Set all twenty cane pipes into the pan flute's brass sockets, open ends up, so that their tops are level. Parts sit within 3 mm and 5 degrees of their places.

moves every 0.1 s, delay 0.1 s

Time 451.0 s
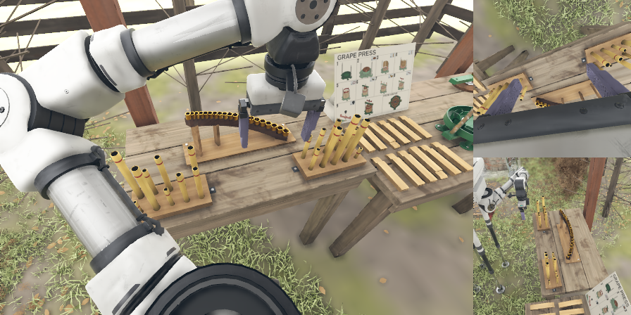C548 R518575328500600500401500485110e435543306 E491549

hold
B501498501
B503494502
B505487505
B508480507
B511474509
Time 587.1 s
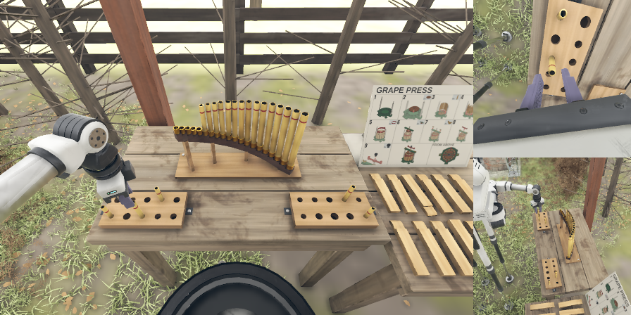C548 R429627326500600500460500591032e411563237 E500549

hold
R500513500
R500525500
R501529500
R501524501
R500515500
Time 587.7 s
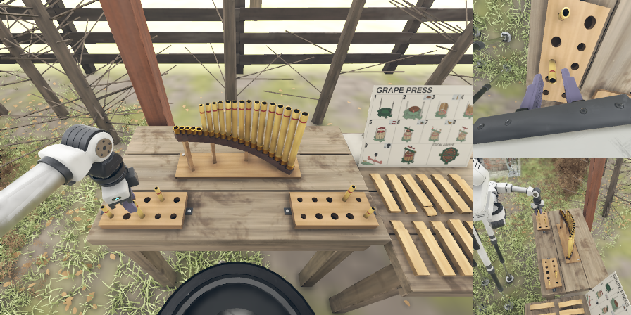C548 R429633326500600500460500591032e410566237 E500549

hold
hold
R500500500500500500468
hold
R500500500
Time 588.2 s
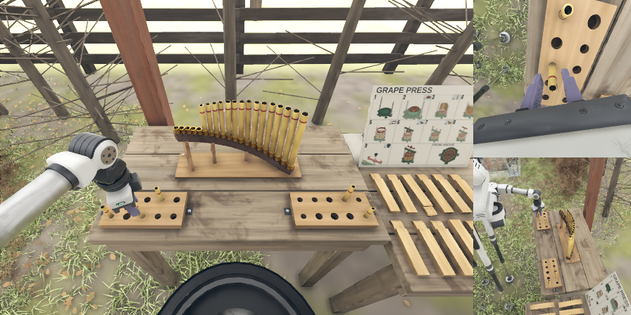C548 R429638326500600500460500592032e410568237 E500549

hold
hold
hold
R500498500
R500487500
R501474501
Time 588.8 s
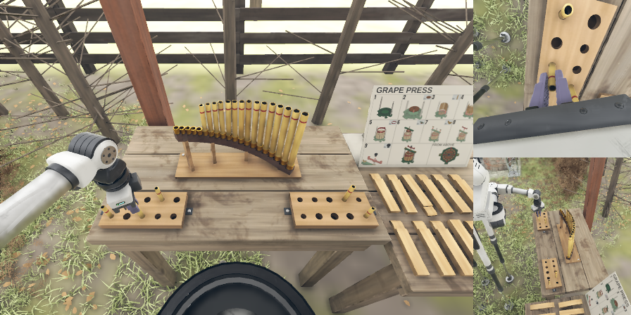C548 R429638326500600500460500592012e410568237 E500549

R508465504e501487504
R516462509e501484512
R523461516
R528461521
R532463526
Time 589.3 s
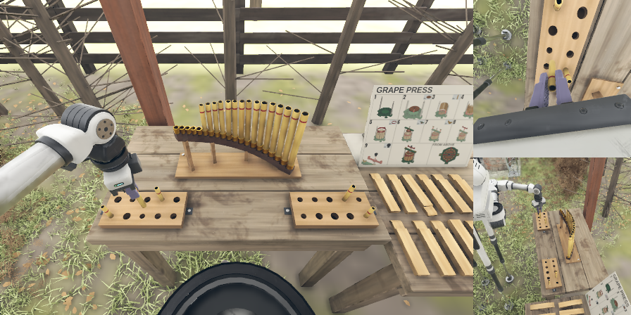C548 R435621329500600500460500591012e411560242 E500549

R534466531
R535468535
R535471537
R535473540500500499500
R534475541
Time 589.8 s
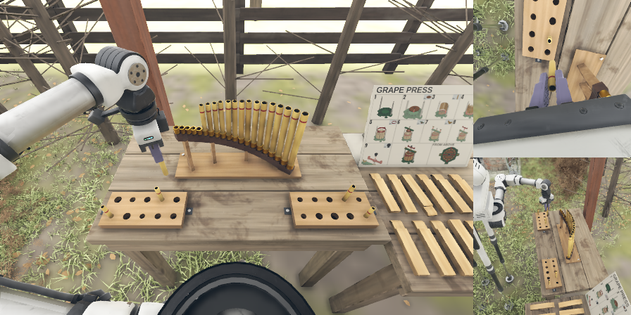C548 R450605343500600500460500591012e414549263 E500549

R531477543e519490550
R528479543
R522483543
R516486541
R509491535
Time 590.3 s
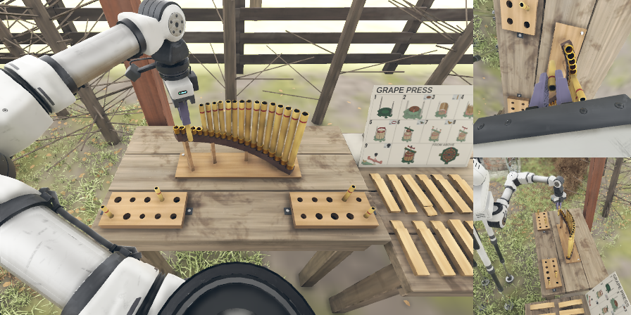C548 R467592367500600499459501591012e424543288 E500549

R503495527
R500498515
hold
R500500500
hold
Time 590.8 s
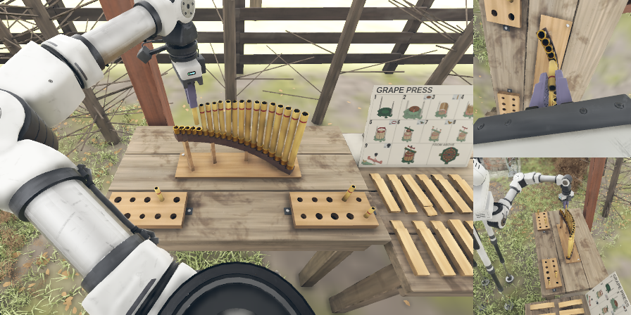C548 R469590378500600500459500591012e431543297 E500549

R500500500
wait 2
R502503501
R504507503
R504514503
R502518501
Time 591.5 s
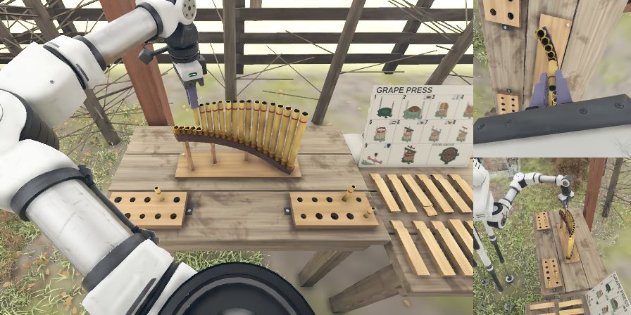C548 R470591379500600500459500591012e431543298 E500549

R500520500
R499519500
R500513500
hold
hold
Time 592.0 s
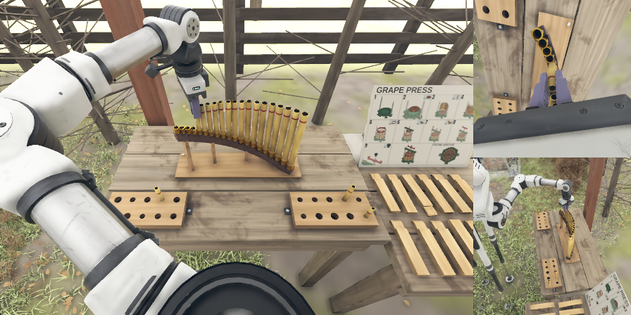C548 R470599379500600500459500591012e430547298 E500549

R500502500500500500519
hold
hold
hold
hold
R500499500
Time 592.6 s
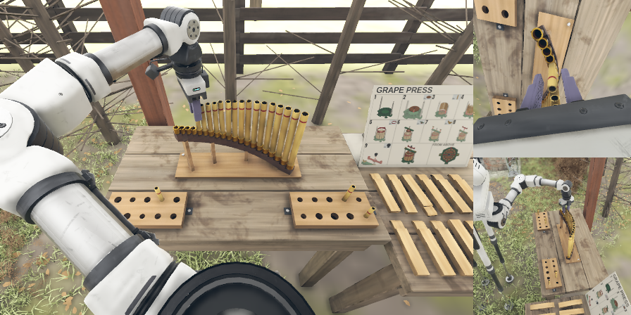C548 R470600379500600500459500591031e429547298 E500549

R503492502
R508481504500501500500
R515473505500504500500
R519472505500507500500
R523478503500509500500
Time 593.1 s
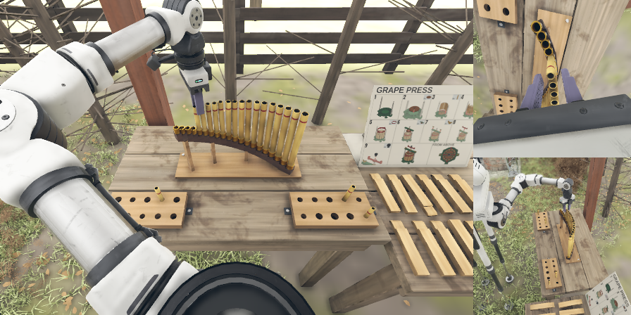C548 R472595380500600500460500592031e432544300 E500549

R527486498500509500500e509497509
R530493492500509500500
R532499488500509500500
R534503485500509500500
R536506483500509500500
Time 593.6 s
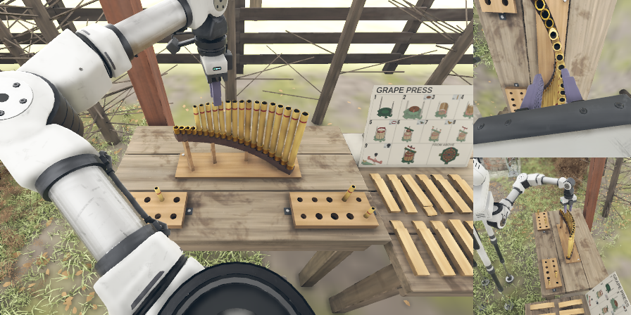C548 R487587378500600500476500597031e437541304 E500549

R537509483500509500500
R538511482500509500500
R538513481499509500500
R538513481499510499500
R538514481500510499500
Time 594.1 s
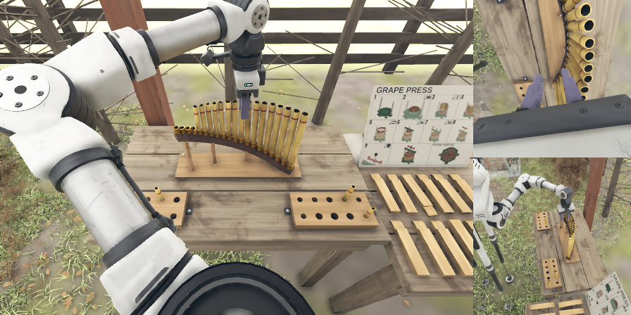C548 R506591369499600500492500600031e440541308 E500549

R538515481500509500500e511507514
R538516481500509500500
R538516482500509500500
R538516482500509500500
R539516481500509500500
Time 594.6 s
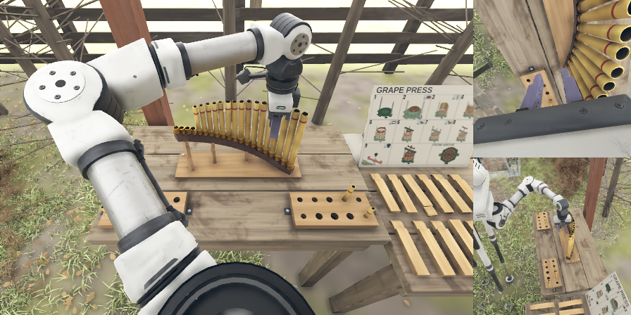C548 R526599360500600500509500600031e447544315 E500549

R539516481500509499500
R538516482500509499500
R537516482500509500500
R538517483500509500500
R538518484500509500500e529511518
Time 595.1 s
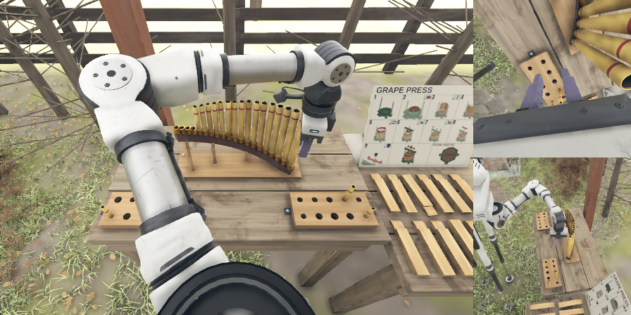C548 R545607350500600500525500597031e459545324 E500549

R537518486500509499500
R536519488500509499500
R536519490500509500500
R535519492500510500500
R533519493500510500500
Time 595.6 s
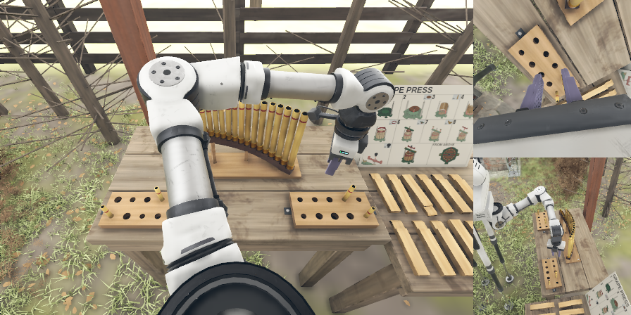C548 R564617343500600500540500591031e475550332 E500549

R531519495500509499500
R529517496500509499500
R525515498500507500500
R520513498500505500500
R514509498
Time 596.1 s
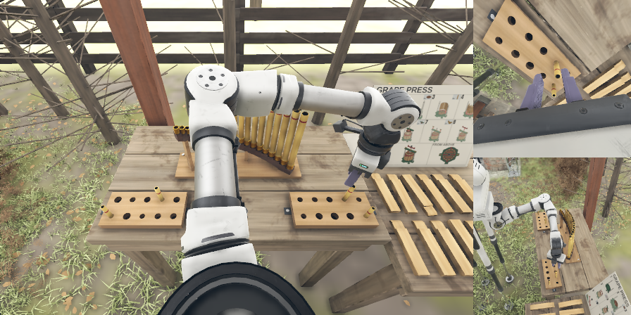C548 R578625341500600500554500584031e490556337 E500549

hold
hold
hold
hold
R500513500
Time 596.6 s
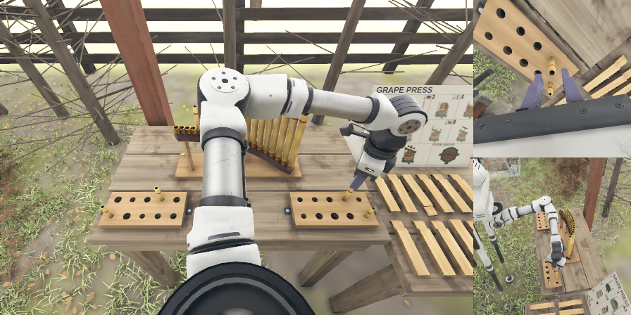C548 R583628340500600500556500583031e493557337 E500549

R500526500
R500531500
R500525501
R500514500
R500505500
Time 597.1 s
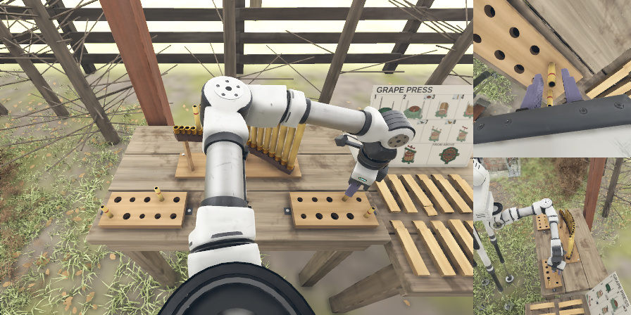C548 R583638340500600500556500583031e494562338 E500549

hold
R500500500500500500469
hold
hold
hold
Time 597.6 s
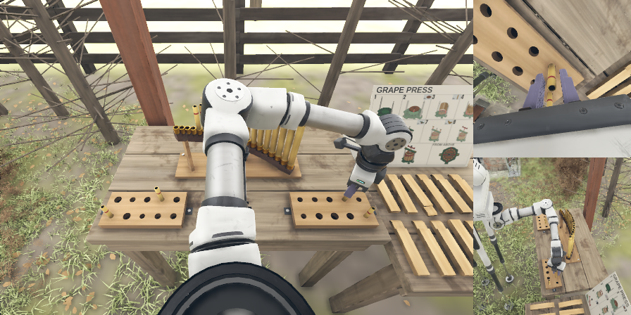C548 R583640340500600500556500583019e494563338 E500549

hold
hold
R500498500
R500487500500499500500
R498474500500497500500
R486466502500493500500e483484496
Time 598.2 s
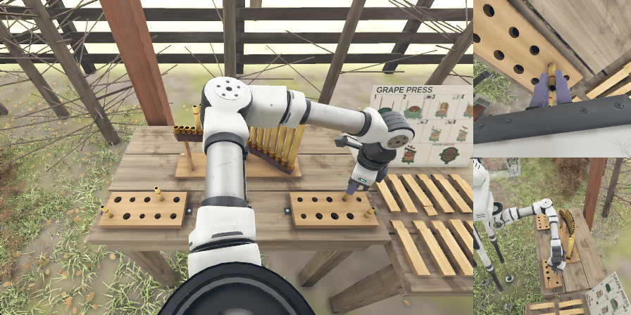C548 R583637340500600500555500583012e494562338 E500549

R472465503500489500500
R460466505500487500500
R454467506500487500500
R451469507499487500500
R449472508499487501500
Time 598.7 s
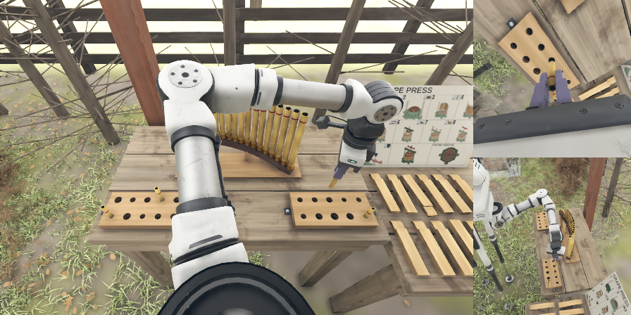C548 R566620343501600501538499593012e479552334 E500549

R448475509500487501500
R447476510500487501500e455490475
R446478512500487500500
R446480514499487500500
R446482515500487501500
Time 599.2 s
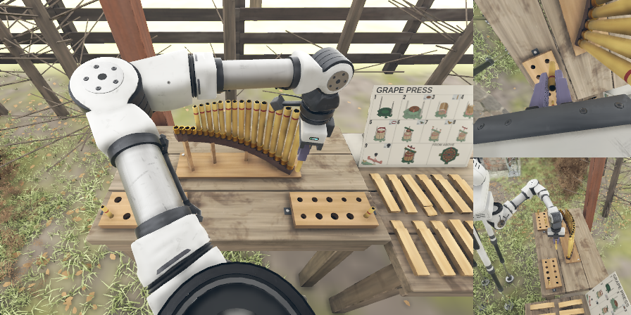C548 R542608347501600500518500598012e455546322 E500549

R446483516500487501500
R446484517500487500500
R445485518500487500500e473499472
R446486517500487501500e476500474
R446486518500487501500
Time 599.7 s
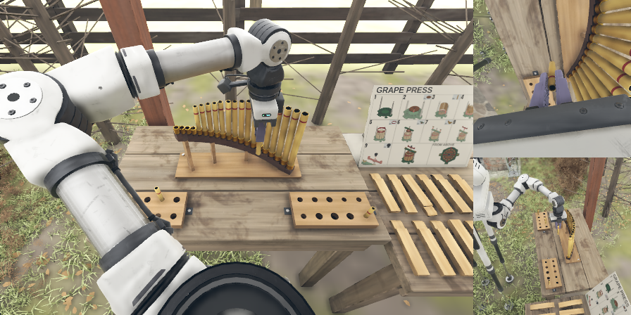C548 R511598356501600500492500600012e438543306 E500549

R446486518500487500500
R445487519500487500500
R446488520500487500500
R447489521500487501500
R450491522500487501500
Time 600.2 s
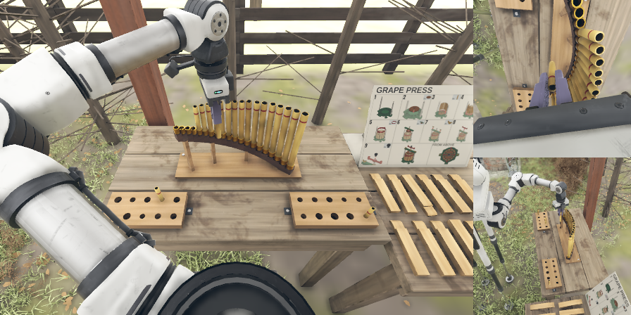C548 R484592366501600500469500595012e429542295 E500549

R455494522500487500500e497503497
R466497521500491500500e500504503
R478500518500495501500e502504506
R490501511501498501500
R497501504
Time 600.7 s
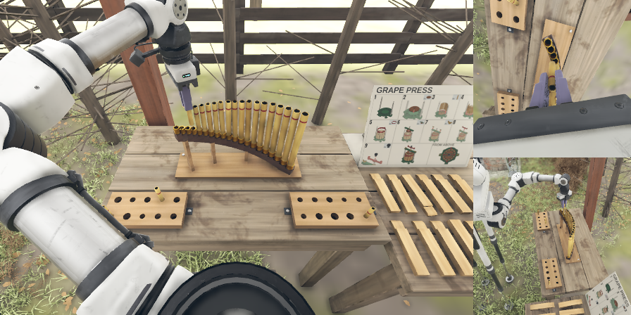C548 R466590376500600499454501589012e428543294 E500549

hold
hold
hold
R503503502
R504506503
R504513502
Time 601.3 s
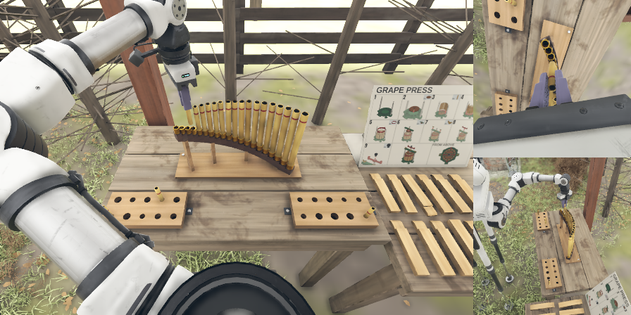C548 R466590377500600500454500589012e428544295 E500549

R501518501
R499521500
R499519500
R500512500
hold
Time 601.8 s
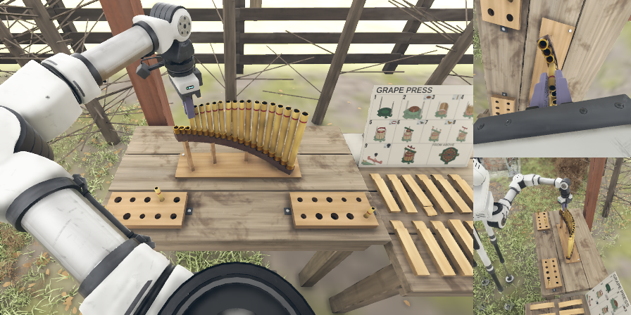C548 R466599377500600500454500589012e427547296 E500549

hold
R500502500500500500519
hold
hold
hold
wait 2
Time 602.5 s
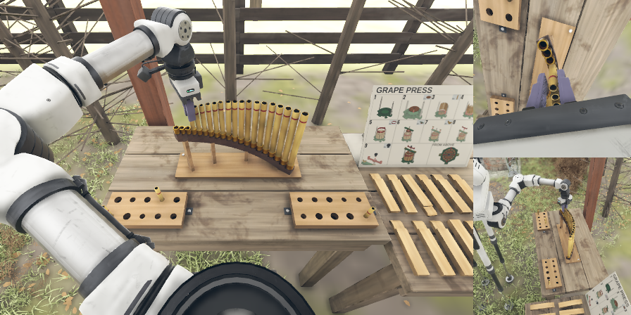C548 R466600377500600500454500589026e427548295 E500549

R494498496
R483496490
R472496481
R467498474500499500500
R468505470500498500500
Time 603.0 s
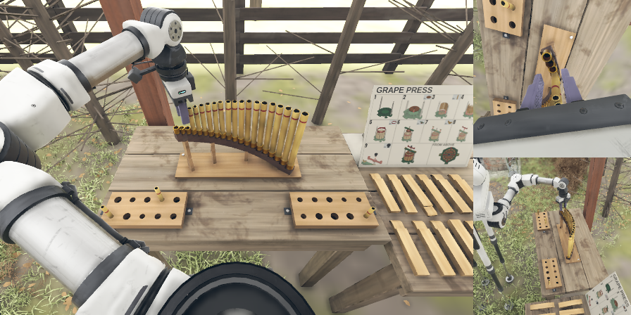C548 R462599374500600500454500589031e424547290 E500549

R471514468
R475524466499499500500
R480531466499499500500
R484537467499498500500e486519467
R487541468500498500500
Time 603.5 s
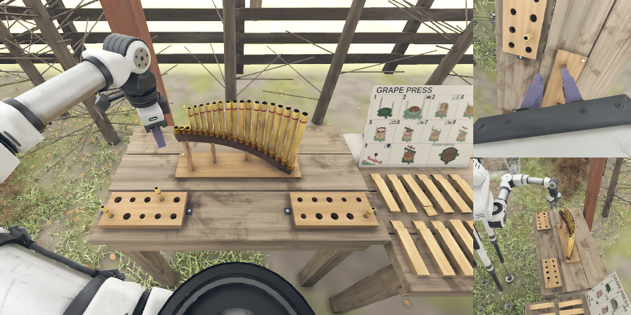C548 R446607357500600500452500588031e416551271 E500549

R490541470
R492538473500499500500
R494532478
R495524484500499500500
R497515490
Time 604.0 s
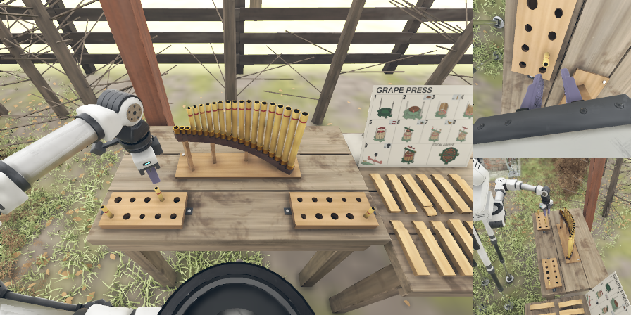C548 R442627342500600500450500587031e411560257 E500549

hold
R500502499
hold
hold
R500513500
R500526500
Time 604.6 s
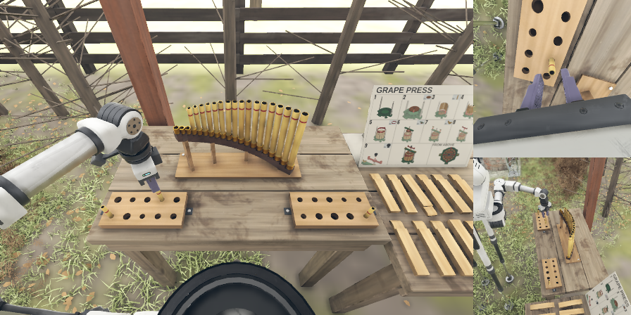C548 R441631340500600500450500586031e410562254 E500549

R501531500
R500525500
R500514500
R500505500
hold
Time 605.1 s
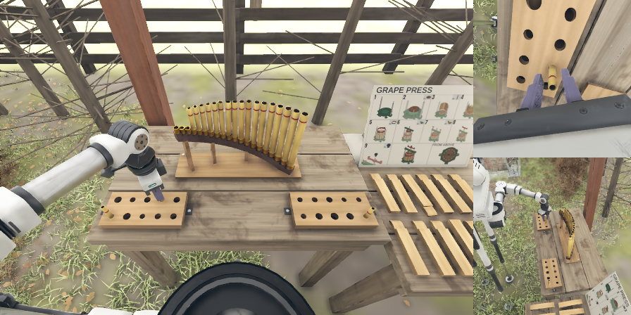C548 R441642339500600500450500586031e410567256 E500549

R500500500500500500469
hold
hold
hold
hold
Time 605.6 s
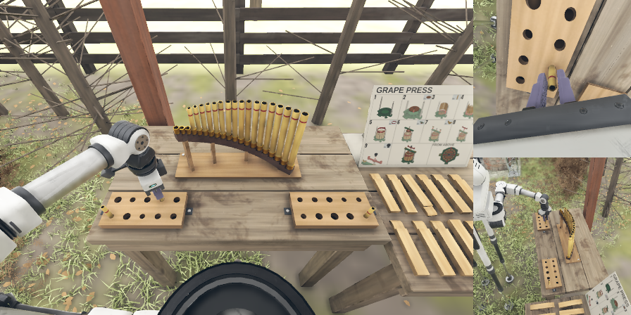C548 R441643340500600500450500586013e410568256 E500549

hold
R500498500
R500485500
R502470501e502488501
R509457507
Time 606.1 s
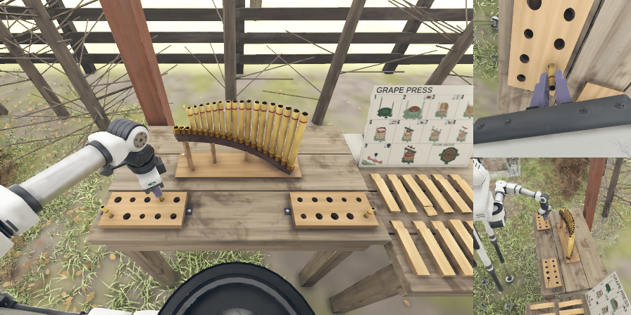C548 R441640340500600500450500586012e410566255 E500549

R518452513
R524450519
R527452521
R528453523
R527454525
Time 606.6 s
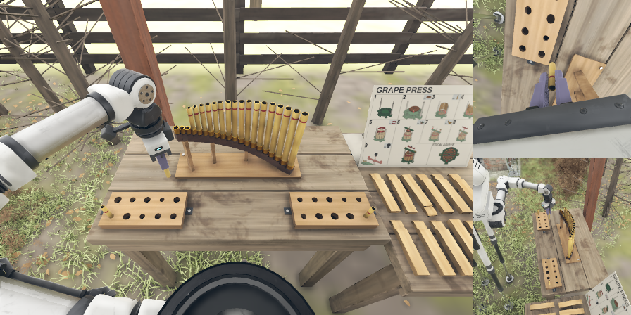C548 R451614348500600500450500586012e413555264 E500549

R526456529e516480536
R523458533e518483538
R517463539
R509470542
R502482537
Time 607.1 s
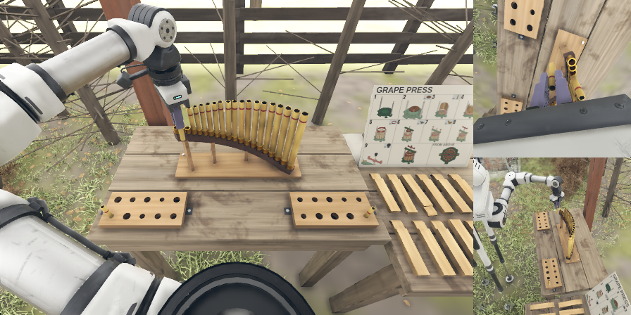C548 R462593365500600500449500586012e421544282 E500549

R497492528
R496498515
hold
hold
hold
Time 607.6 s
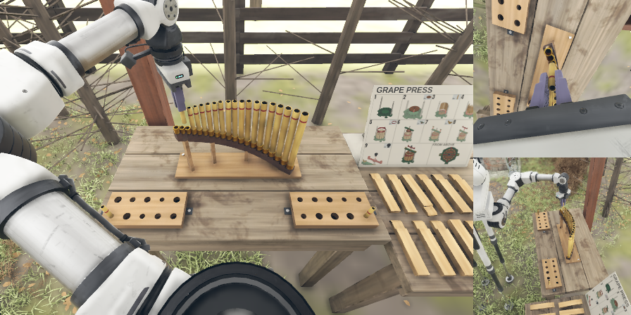C548 R462590374500600500449500586012e427543292 E500549

hold
R503503501
R505507503
R504513503
R501518501
R500521500
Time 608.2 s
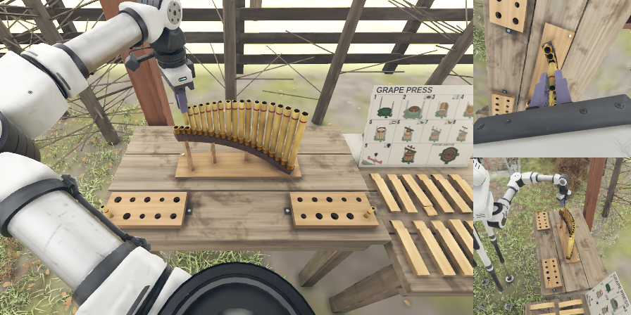C548 R463592375500600500449500586012e427544293 E500549

R500519500
R500512500
hold
R500501500
hold
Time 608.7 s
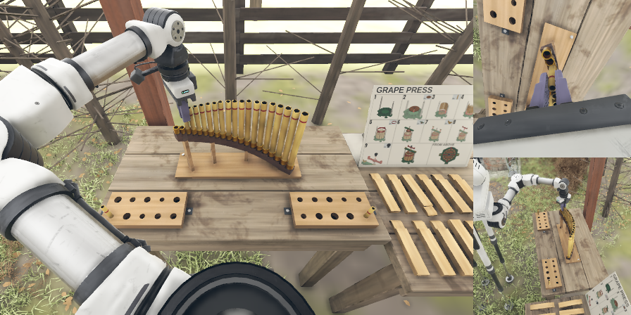C548 R463599375500600500449500586012e426547293 E500549

R500501500499500500519
hold
hold
hold
hold
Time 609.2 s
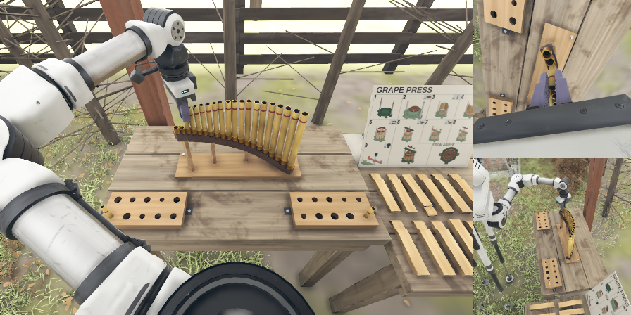C548 R463599375500600500449500586012e426547293 E500549

hold
R498500499
R489501494
R479502487
R470505481500499500500
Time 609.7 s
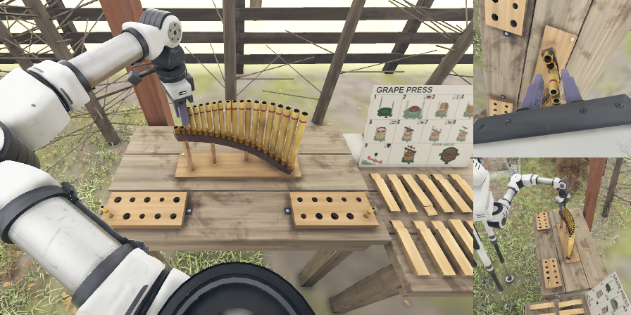C548 R460600373500600499450500586031e425547292 E500549

R465509477
R463514473500499500500e482511466
R463518470500499500500
R463521468500499500500
R463523466500499500500
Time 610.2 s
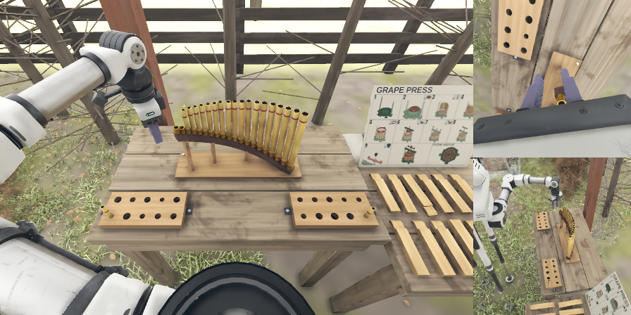C548 R443606360500600500448500585031e417551276 E500549

R463525466500499500500
R464526466500499500500
R464526466500499501500
R465526466500499501500
R467524467499499500500
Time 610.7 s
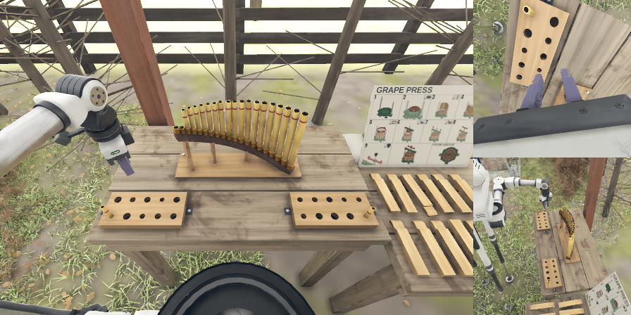C548 R424619343500600500447500585031e411557255 E500549

R468524469499498500500
R471522472
R474520475
R480515481
R486511486500499500500
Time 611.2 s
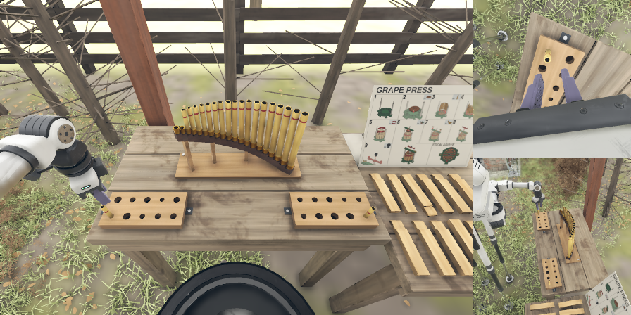C548 R409631328500600500445500584031e411563239 E500549

R493506492
hold
hold
hold
R499513500
R499526500e498517501
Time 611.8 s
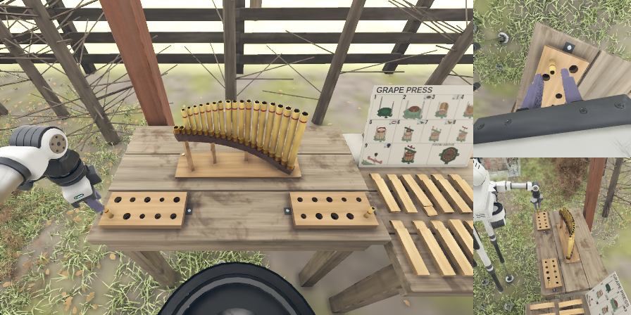C548 R407633325500600500445500583031e411565235 E500549

R500531500
R500525500
R500514499
R500505500
hold
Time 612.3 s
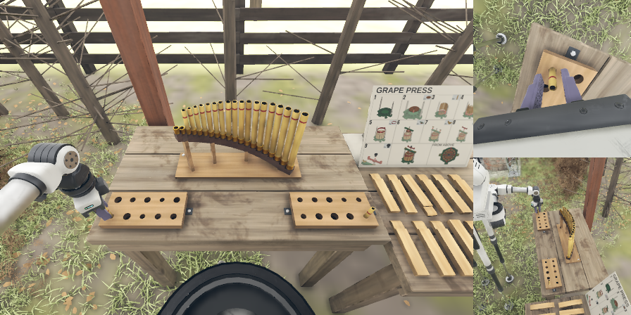C548 R406645325500600500445500583031e410572236 E500549

R500500500500500500469
hold
hold
hold
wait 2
R500498500
